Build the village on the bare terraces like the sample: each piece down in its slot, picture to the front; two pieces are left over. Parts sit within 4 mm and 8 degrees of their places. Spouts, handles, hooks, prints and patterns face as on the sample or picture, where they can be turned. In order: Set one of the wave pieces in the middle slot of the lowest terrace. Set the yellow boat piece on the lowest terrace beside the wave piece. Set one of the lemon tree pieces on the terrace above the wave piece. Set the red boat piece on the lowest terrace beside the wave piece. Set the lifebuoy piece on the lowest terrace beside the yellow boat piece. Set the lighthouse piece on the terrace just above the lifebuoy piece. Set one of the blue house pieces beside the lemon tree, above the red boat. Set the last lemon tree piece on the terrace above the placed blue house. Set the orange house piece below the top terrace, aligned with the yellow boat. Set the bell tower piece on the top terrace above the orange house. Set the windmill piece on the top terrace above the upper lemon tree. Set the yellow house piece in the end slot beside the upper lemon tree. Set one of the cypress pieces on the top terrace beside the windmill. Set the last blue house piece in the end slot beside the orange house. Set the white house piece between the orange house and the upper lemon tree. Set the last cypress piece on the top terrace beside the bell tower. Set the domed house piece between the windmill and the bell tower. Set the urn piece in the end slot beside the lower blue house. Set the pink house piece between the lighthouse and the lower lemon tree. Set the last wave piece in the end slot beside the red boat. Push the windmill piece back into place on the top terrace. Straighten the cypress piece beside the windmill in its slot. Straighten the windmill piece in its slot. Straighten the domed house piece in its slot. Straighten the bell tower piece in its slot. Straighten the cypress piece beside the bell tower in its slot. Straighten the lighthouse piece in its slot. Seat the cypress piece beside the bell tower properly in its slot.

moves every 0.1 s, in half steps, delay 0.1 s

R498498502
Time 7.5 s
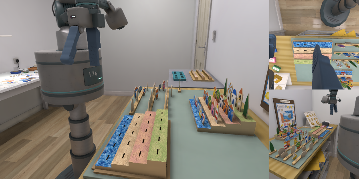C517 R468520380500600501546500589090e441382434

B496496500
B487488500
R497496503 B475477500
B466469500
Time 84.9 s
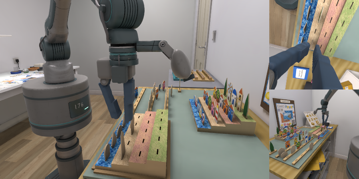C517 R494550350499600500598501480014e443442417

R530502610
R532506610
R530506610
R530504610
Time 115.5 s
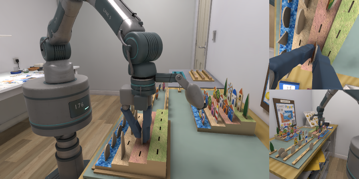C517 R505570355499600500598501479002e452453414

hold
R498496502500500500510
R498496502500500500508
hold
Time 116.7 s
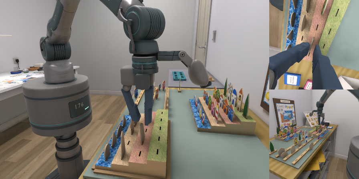C517 R506557355499600500598501479014e450447417

R536466591
R540482600
R539492604
R539494604
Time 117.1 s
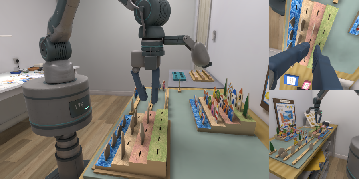C517 R514548374499600500598501479014e450439428

R539496604
R541496604
R541496604
R539494604
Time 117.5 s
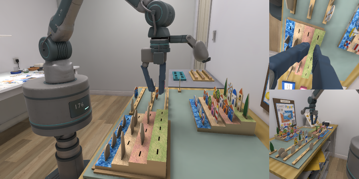C517 R522548395499600500598501479014e453435438

R538496602
R540496602
R540500600
R537504598
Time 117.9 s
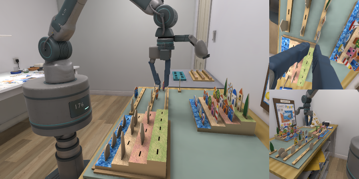C517 R530547415499600500598501479014e456433448

R530512586
R525518568
R513524540
R504522518
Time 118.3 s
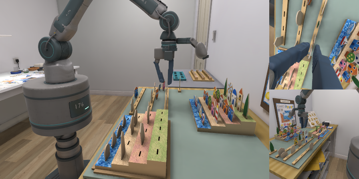C517 R536550431499600499598501479014e460434455

R498514502
hold
hold
hold
hold
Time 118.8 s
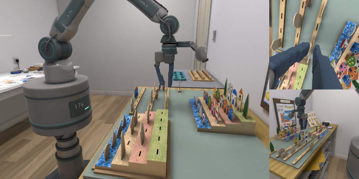C517 R536553432499600500598501479014e462435456

hold
R495498497
hold
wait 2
R500510500500498500500
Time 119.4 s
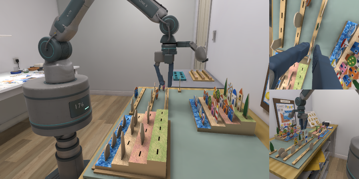C517 R536553432499600500598501479014e462435456

R500522500
R500538500502498500500
R498542500
R496546501
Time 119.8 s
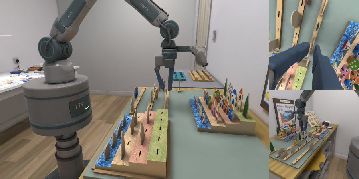C517 R537559432499600501598501481014e464437455

R494542501
R492530502
R492516502
hold
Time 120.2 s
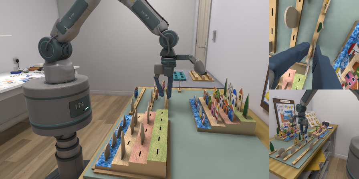C517 R536567432499600501598501481014e467441454

hold
hold
R500496498500500498486
hold
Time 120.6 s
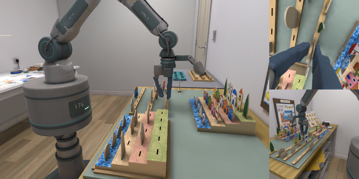C517 R536567432499600501598501481014e467441454

R498498500
hold
R498498500
hold
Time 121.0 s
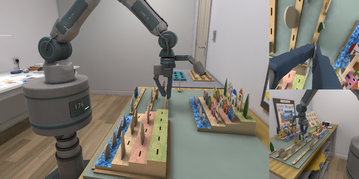C517 R536567432500600501598500481002e467441454

R498492500
R498482500
R498472500
R498464500
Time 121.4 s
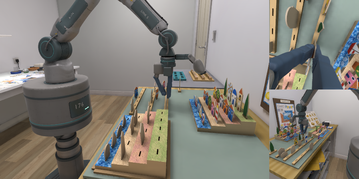C517 R536566432500600501598500481002e467440454

R498468500
R498480500
hold
hold
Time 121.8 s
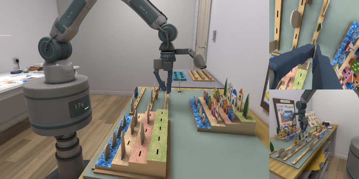C517 R536561432500600501598500481002e464438455

hold
hold
hold
R498498498
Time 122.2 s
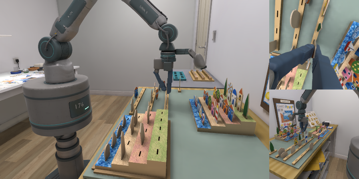C517 R536561432500600501598500481002e464438455

hold
hold
hold
hold
R498476500
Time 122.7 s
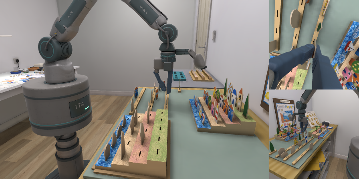C517 R536561432500600501598500481002e464438455

R498452500
R497422497
R494404491
R491394477500500502500
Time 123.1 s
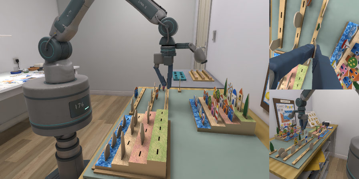C517 R536553432500600501598500481002e461434456

R487400460
R481438430
R473480403
R470510390
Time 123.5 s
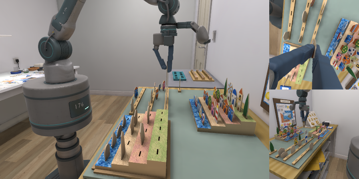C517 R534534424500600501598501481002e454429454

R468516388
R468516390
R468516390
R470518390
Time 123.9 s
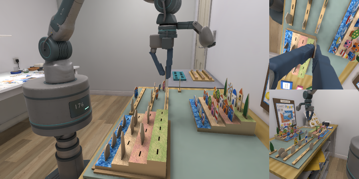C517 R528537402499600502598501481002e453433444

R470518390
R469518392498502500500
R469516392
R471516392
